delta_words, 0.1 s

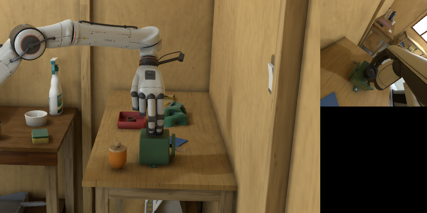R 0 598 1678, 1 100 0, 4 0 -100, 50, tips 21 31 177, 34 102 178, 9 102 178, -14 60 79, -31 59 72. Camera 726, 1 30 95, 100 -3 0

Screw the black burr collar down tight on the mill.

R right 1 near 1 cw 2 open 1t500499500i500501500m500501500r500500500l501499501
